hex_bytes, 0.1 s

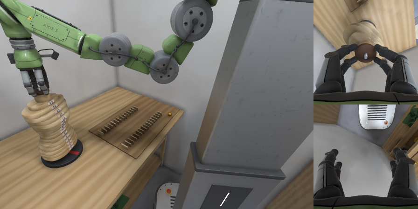R 456 436 695, 0 100 0, -100 0 5, 126, tips 18 -74 147, 18 74 147, -18 74 147, -18 -74 147. L -422 282 503, 0 100 0, 49 0 -87, 38, tips 18 27 146, 18 -27 146, -18 -29 146, -18 29 146. Base. Camera 637, 4 53 85, 100 -8 0

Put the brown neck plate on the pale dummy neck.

8008008008008008000008008008008008008008008008008008008007EF8027DA800800800D0E80581480C8007E68158007E081680082380B800800800
